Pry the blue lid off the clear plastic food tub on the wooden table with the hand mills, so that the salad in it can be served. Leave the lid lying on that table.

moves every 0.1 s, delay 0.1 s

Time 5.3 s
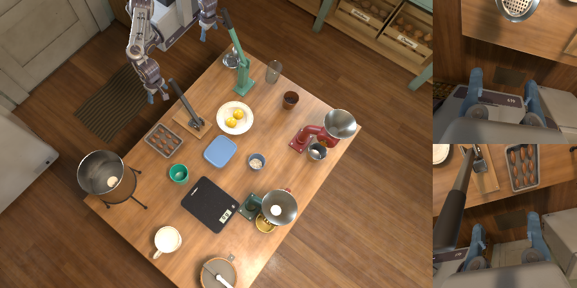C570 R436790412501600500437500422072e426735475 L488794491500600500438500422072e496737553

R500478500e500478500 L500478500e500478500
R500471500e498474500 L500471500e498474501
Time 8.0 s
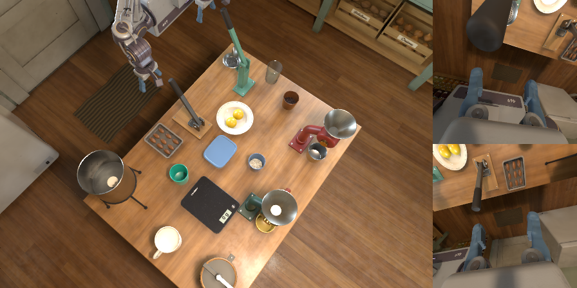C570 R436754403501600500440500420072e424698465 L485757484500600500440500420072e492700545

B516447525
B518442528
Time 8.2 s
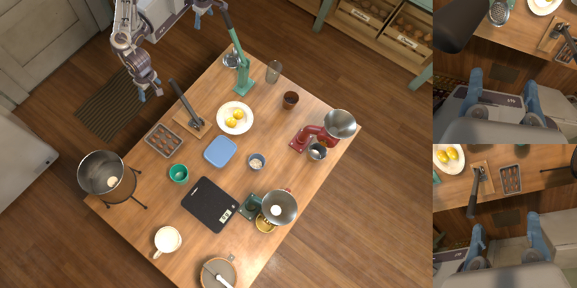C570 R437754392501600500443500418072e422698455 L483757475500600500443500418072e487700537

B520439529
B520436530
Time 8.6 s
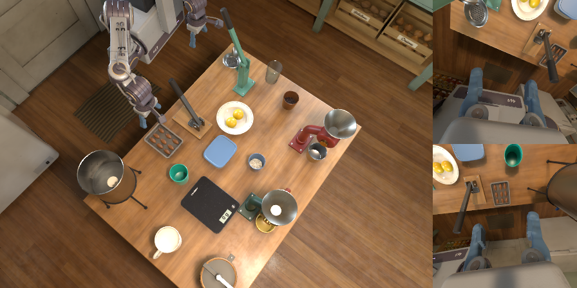C570 R439753366501600500450500413072e420698427 L478757453500600500451500413072e477700515

B520437531
B519439529
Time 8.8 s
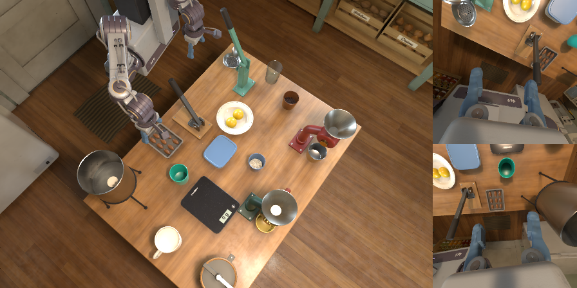C570 R442753352501600500454500411072e420698412 L477757441500600500455500411072e472700503

B518443527
B516447525
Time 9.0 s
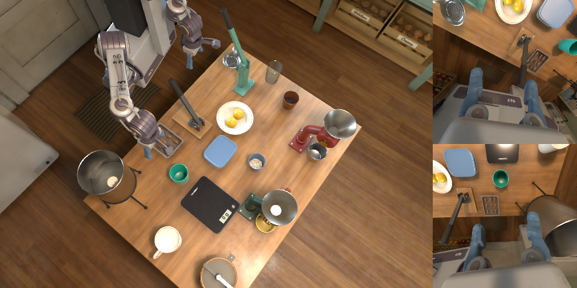C570 R445753339501600500459500409072e420698398 L475757429500600500459500409072e468700491

B514453523
B512460519
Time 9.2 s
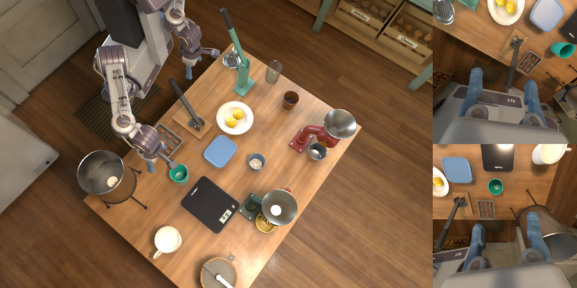C570 R448753328501600500462500407072e421698386 L475757419500600500463500407072e465700481

B510468515
B507476511
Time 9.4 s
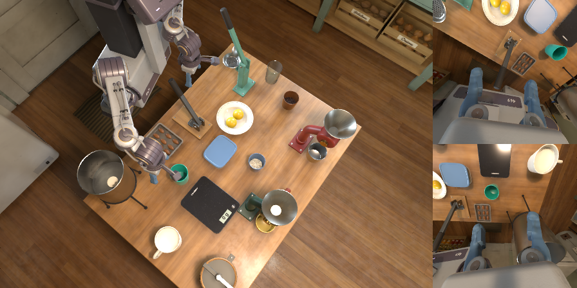C570 R451753319501600500465500406072e421698377 L475757411500600500465500406072e463700472

B504485507
B502494503
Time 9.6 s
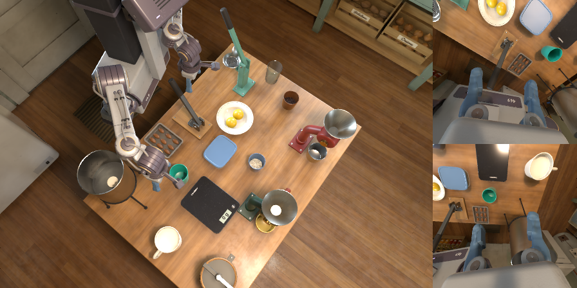C570 R452753314501600500467500406072e422698371 L475757406500600500467500406072e462700467

hold
hold
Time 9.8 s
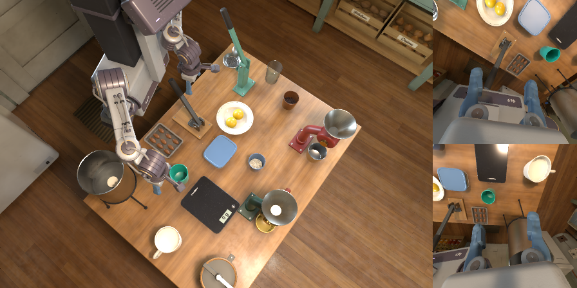C570 R453753313501600500467500406072e422698369 L475757405500600500468500405072e462700466

hold
hold
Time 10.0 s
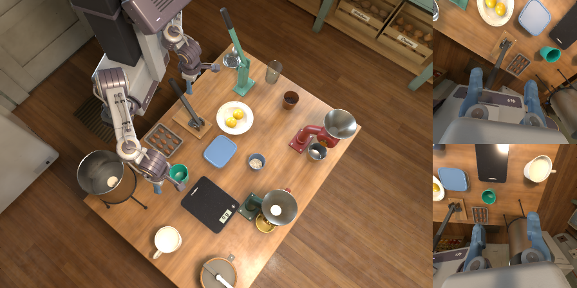C570 R453753313501600500467500406072e422698369 L475757405500600500468500405072e462700466

hold
R506510504502501499496 L502509497500496500500
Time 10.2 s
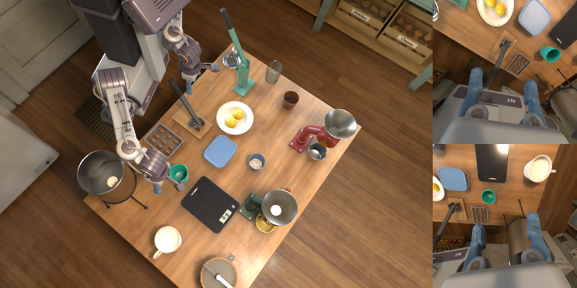C570 R453753313501600500467500406072e422698369 L475757405500600500468500405072e462700466

R512521508505502497488e510503495 L504520494499492501494
R521536514509502495500 L509534491499486502500
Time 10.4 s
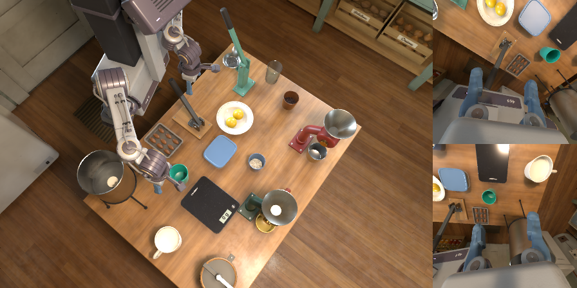C570 R454755314501600501467501406072e423698369 L475758405500600500470500405072e462700466

R526546519511503494481 L513544488498482502490
R530553522513504493500 L518551486497479502500
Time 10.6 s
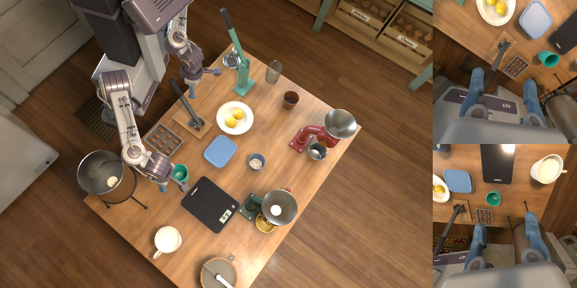C570 R457761316504600506466507406063e425698368 L477764403499600500477499403065e466702465

R530556524514504493487 L520553486497478502496
R530557525514505492500 L524554486497477503500
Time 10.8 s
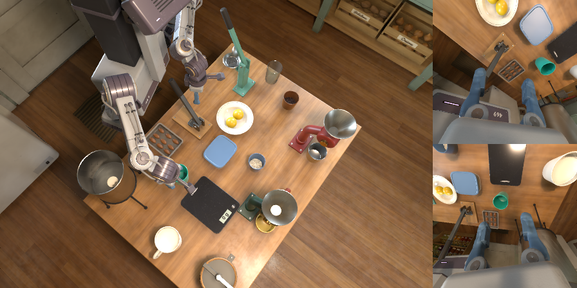C570 R462770319508599513464515408051e428700365 L480773401497600498489498401061e472705462

R529557526515505492489 L526554486497477503495
R528557527515505491500 L528554486497477502500
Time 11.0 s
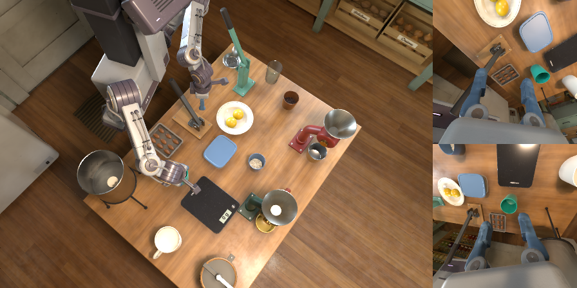C570 R467780324512597521463524410044e431701361 L484782399496600496502497400057e478709459

R527557528515505491489 L530553486497477502496
R526557528516505491500 L531552486497477502500
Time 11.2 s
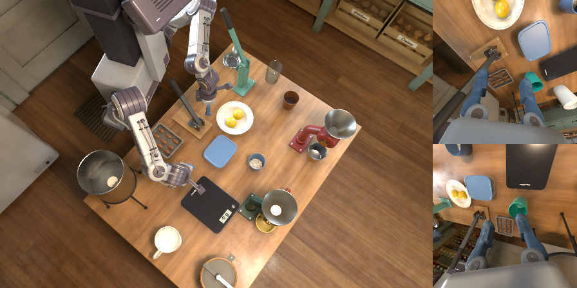C570 R472789328517594529462533414036e434704357 L488790396495600495515496401052e483714456

R525557528516505490490 L532551487497477502496
R524557528517506490500 L533551487497477502500
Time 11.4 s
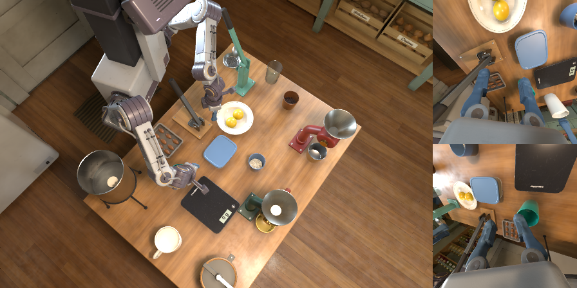C570 R476799333522590537461543418029e438708351 L493799394494600493528495404049e488720454

R523557528518506489496e522545459 L533550488497477502500
R521555528519507489500 L533549489498477502500
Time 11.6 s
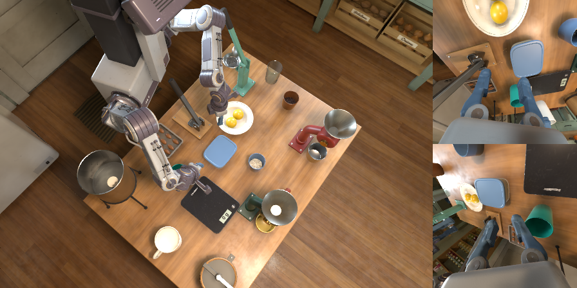C570 R480808337527585545462552424022e441713344 L499807392494599491540494409046e491726451

R519552527520507489500 L532547490498477502500
R515547524520507488500 L530546490497477502500
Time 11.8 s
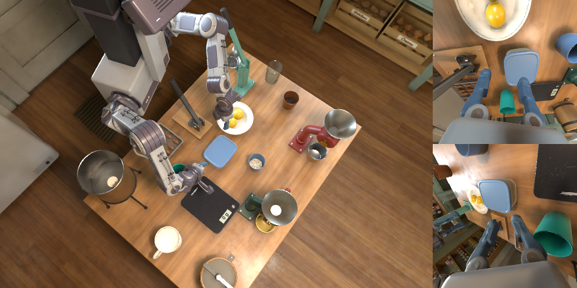C570 R484817342533578553462562431022e445722338 L504815390493599489552494415046e494732449

R512541521520507489500 L528544491497478501500
R508532516518507489500 L525538493497480501500
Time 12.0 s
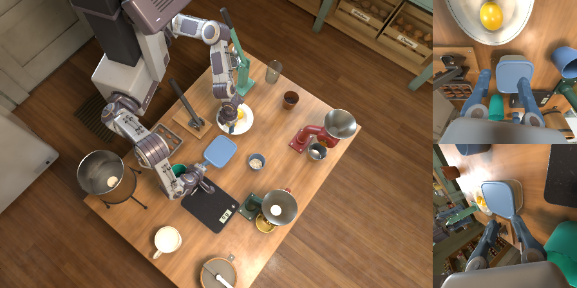C570 R486825346540569560464572441022e447731331 L509823388493599487563494422046e496739447

R504523511515506491500 L520532494498483501500
R502515506512504493500 L515524496498486501500
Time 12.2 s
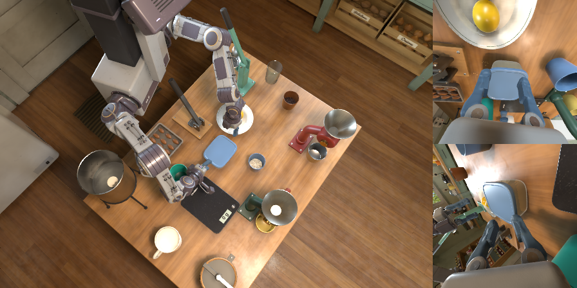C570 R488830349546560565467580450022e447741325 L513829387494599485571494430046e497745445

R500510503508503495500 L511517497499490500500
R500506501505502496500 L507510498499494500500
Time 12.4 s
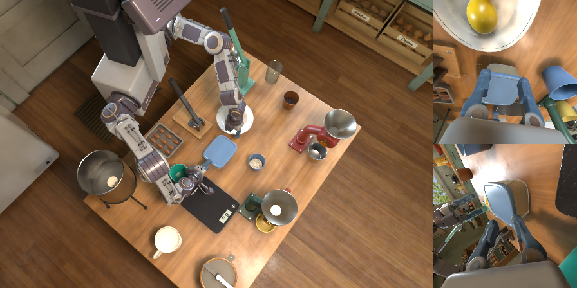C570 R488833350549554568468584456022e446747322 L515833387494599484576494435046e498749444

L504505499
R500501500502501499500
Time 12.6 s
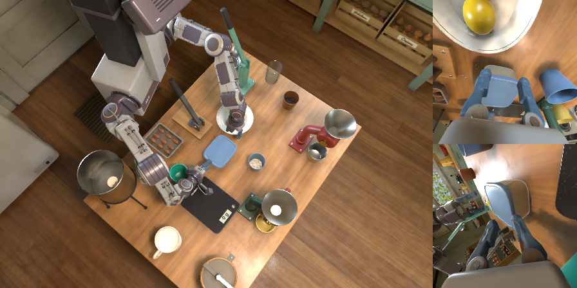C570 R488834350551551569470586458022e445750321 L516835386495598483578494438046e498751444

L501501500500499500500
hold
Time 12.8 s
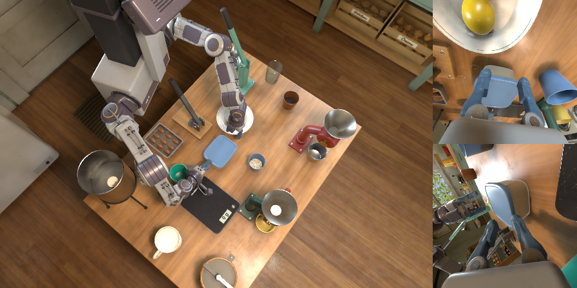C570 R488834350551551569470586459022e445751320 L516835386495598483579494438046e498751444

hold
hold
R502508503 L500508499
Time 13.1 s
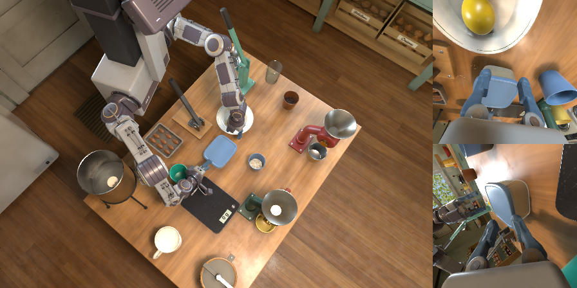C570 R488834350552550569470586460022e444752320 L516835386495598483579494439046e498752444

R505516507499499500500 L499515498500500499500
R507520509 L498521496
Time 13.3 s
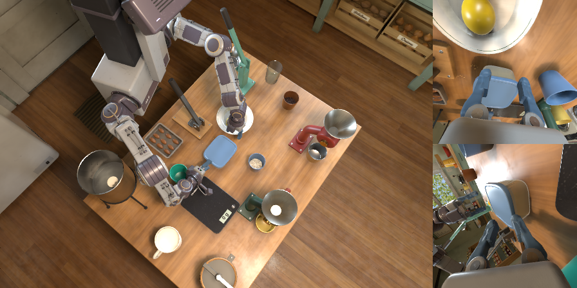C570 R488834351552550569470586460022e445752320 L516835386495598483579494439046e498752443

R508518511 L496521493
R508512510 L495517491
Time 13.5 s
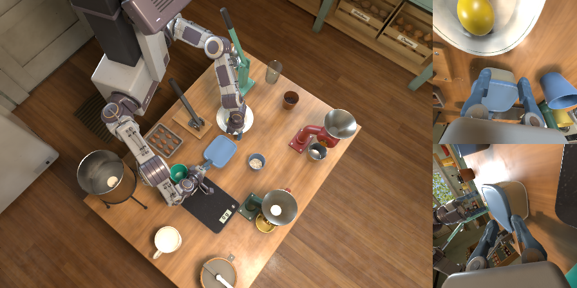C570 R489838352551551570470586459022e446755321 L516839386495599483579493439046e498754442

R508505510 L494512491
R506499507 L495506493
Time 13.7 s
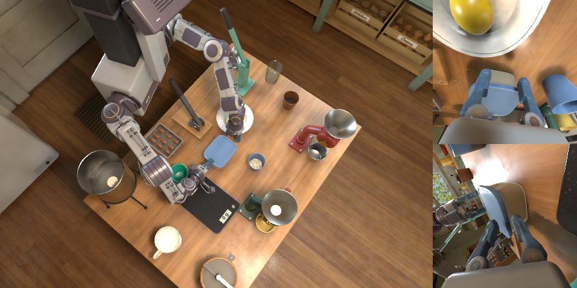C570 R491840354551551570470586459022e447757321 L515842384495599483579493439046e497757440

R502496503
R500496501 L496501495
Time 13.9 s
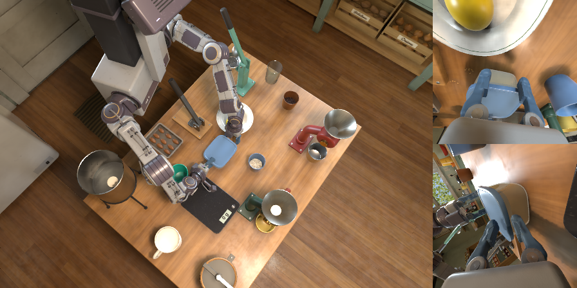C570 R492840355551551569470586459022e448758322 L514843383496599483579493439046e496758439

R501497501 L495500493
R502498501499500501500 L494499492
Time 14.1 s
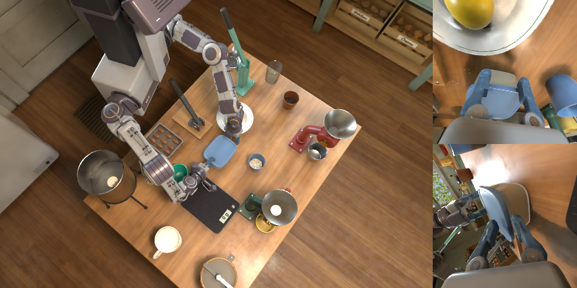C570 R492840355551551569470586459023e448757322 L514844383496599484579493439046e496758439

R502499503497500502500 L494499492
R503500503494500504500 L495499493499500501497
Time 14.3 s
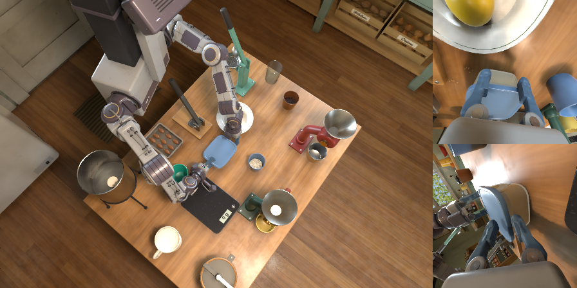C570 R492840355551552569469586458023e448756322 L514844382496599484579493439046e495759438

R504501504492500506500 L495499495499500501508
R504501505490500507500
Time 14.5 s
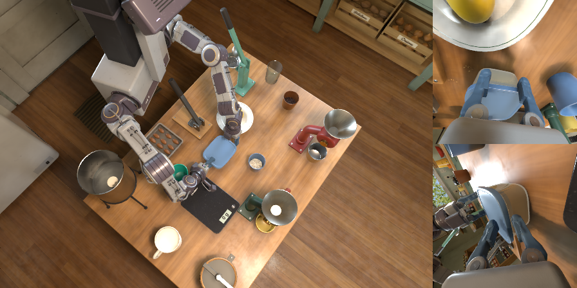C570 R491840355550555567467583456023e449754323 L513844381496599484579493439046e495759438

R504501505490499508500 L497499497499500501490
R504501505493499505500 L500499500499501501514
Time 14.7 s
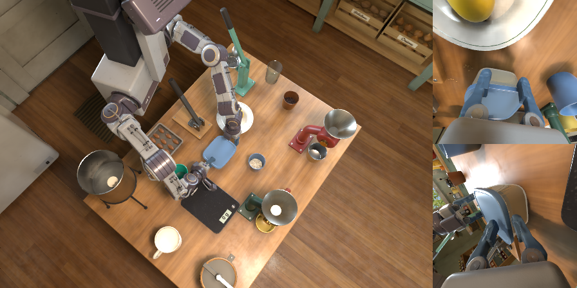C570 R492840355547561563464579451023e451751325 L513844381496599484579493439045e495759438

L503499504
R503501504499500501500 L505498507
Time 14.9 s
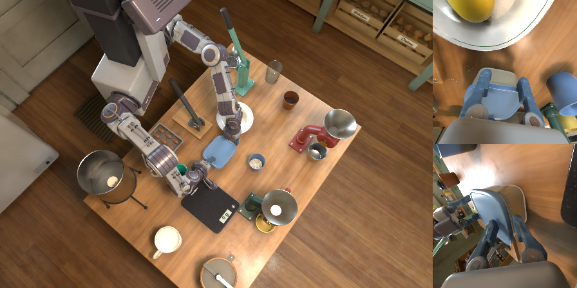C570 R492840355544567560461575446023e453748328 L513844381496599483579493439044e495759438

R501501502500500500500 L507496509500500500496
R498502499 L508492510500499500489
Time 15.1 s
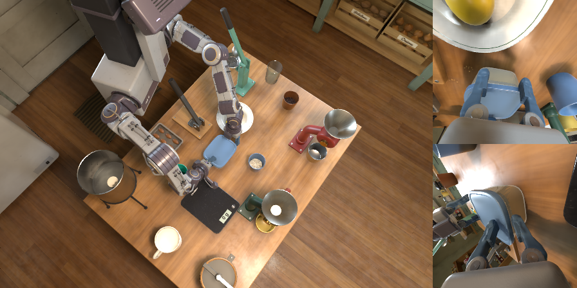C570 R492841356544567559460574446022e453747329 L514844382496598483579493439056e496758439

R496503496 L506489510
R497503496 L504491507
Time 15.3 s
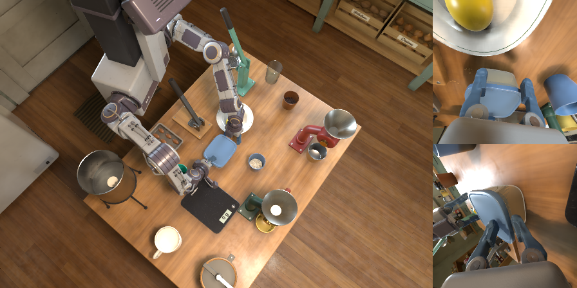C570 R492841356544567559460574446022e453748329 L515843384496598483579493439054e497757440

R498502497
L501498501
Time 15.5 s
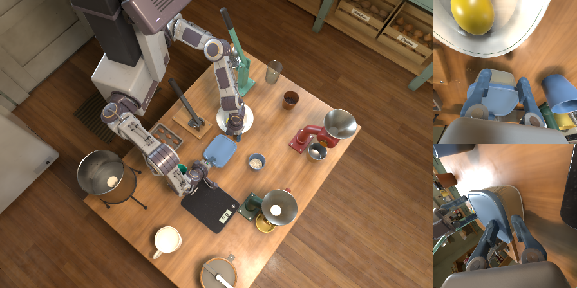C570 R492841355544567560460574446022e453748328 L516841385496598483579493439045e497756442

R499500499500500500478
hold
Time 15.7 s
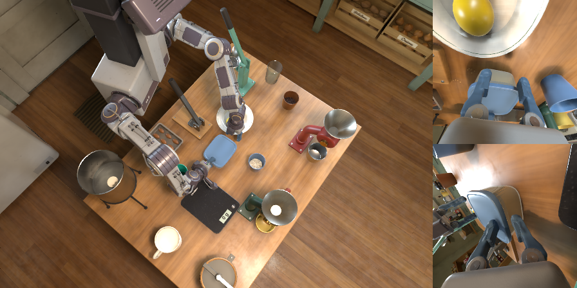C570 R492842355544567560460574446022e453748328 L516840386496598483579493439045e498755442

R500500500
hold
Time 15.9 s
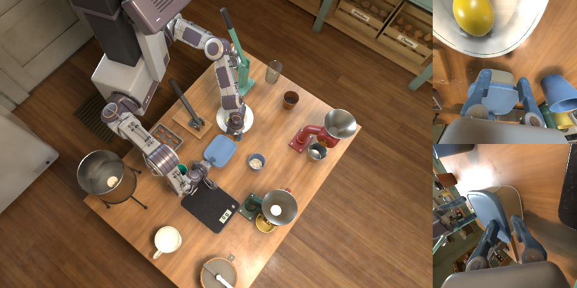C570 R492841355544567560461574446019e453748328 L516840386496598483579493439045e498755442

hold
hold
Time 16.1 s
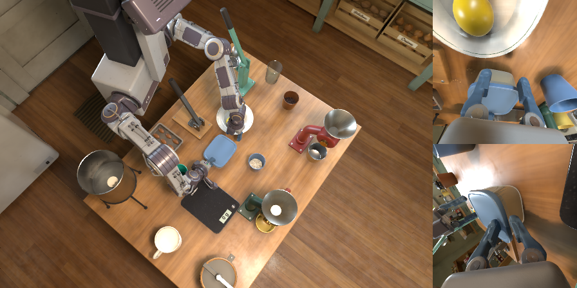C570 R492841355544567560461574446015e453748328 L516840386496598483579493439045e498755442

R499501499 L500499500
R499497499 L500496501
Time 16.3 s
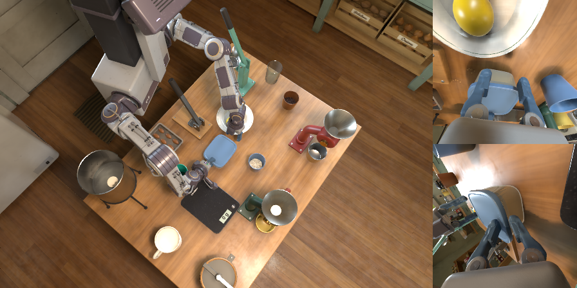C570 R492841355544566560461575446015e453749328 L516840386496598483579493439045e498755442

R500493500 L501492503
R501488501 L501490503
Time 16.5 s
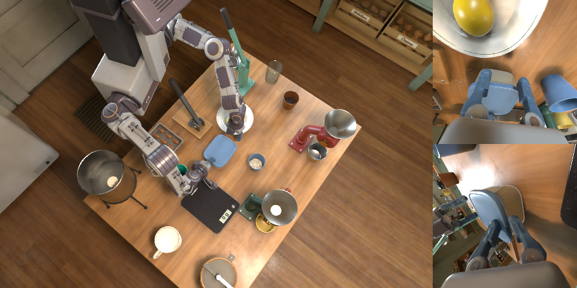C570 R492841355545566561461575447015e453749328 L516840386496598483579493439045e498755442

R502487502 L502491503
R502489502 L501494502
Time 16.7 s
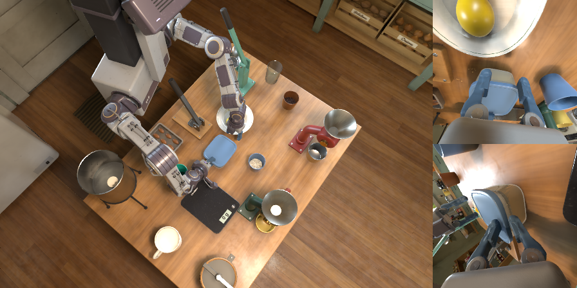C570 R492839355544566560461575447014e452747328 L517838386496598483579493439045e498754443

R501493502
R501497501
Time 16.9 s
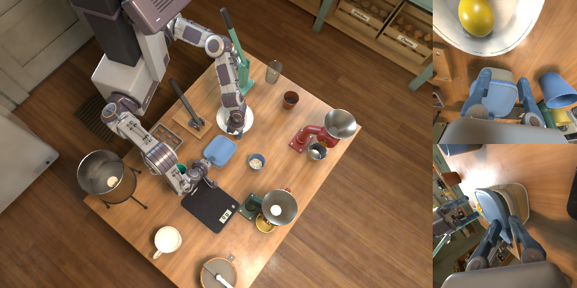C570 R492837356544566560461575446012e452744329 L517837387496598483579493439045e498753444

hold
hold
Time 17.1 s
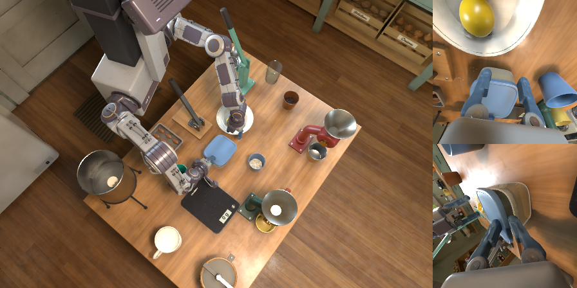C570 R492836356544566560461575446012e452743329 L517837387496598483579493439045e498753444

R502494502501500499500 L508493505500500500503
R504487505504500497500 L516485510500500500509
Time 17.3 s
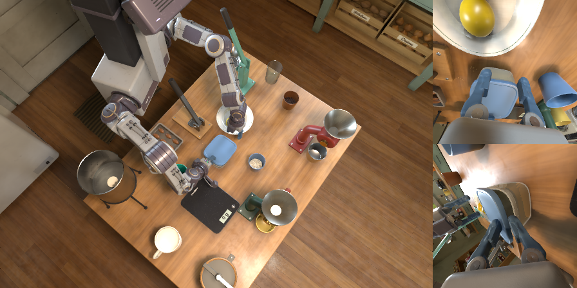C570 R492836356544566560461575446012e452743329 L517837387496598483579493439045e498753444

R507479508507500495500 L527476516
R509474512510500493500 L534470520500501500513
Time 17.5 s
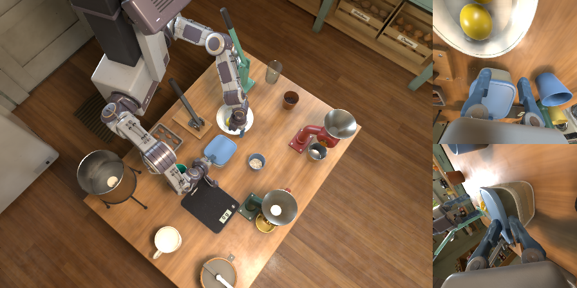C570 R493833357546564562463577448011e451743329 L520834389496598483579493439048e499751445

R512470515512500491500 L539467523
R514467518513501490500 L540465524500500500506
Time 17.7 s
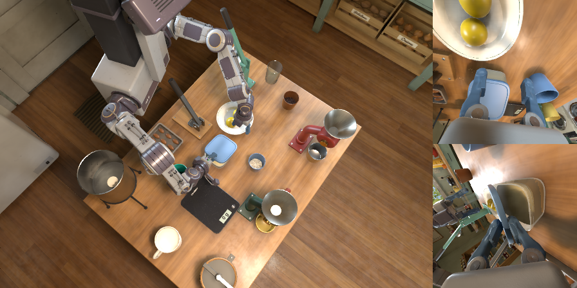C570 R495829359548558566466581453007e450742327 L526829392496598483579493439059e499749447

R518461521512502491500 L540465525
R523456524510503492500 L540464525500500500507
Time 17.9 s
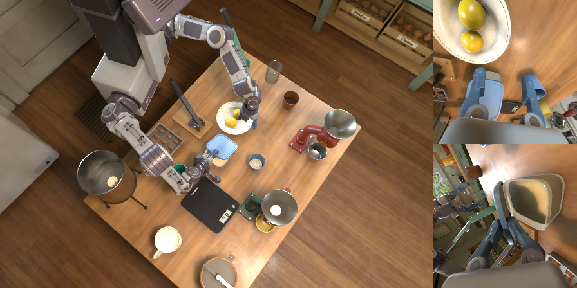C570 R497823362551550570471587460004e448742326 L532823396496598483579493439064e500746449

R531455527506505495500 L541465524
R540458529503507498500 L540465523500500500503
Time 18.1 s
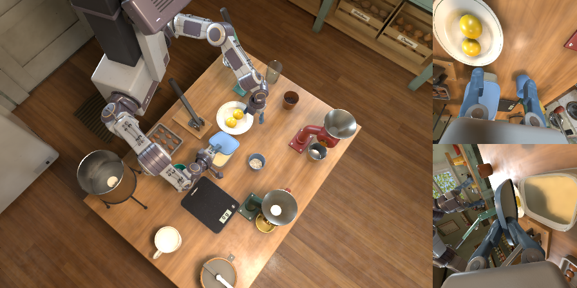C570 R501816366555544571473590465002e448740326 L539817400496598483579493439070e500744451

R549468531501508500500 L534470520
R556479530499508501500 L526476516
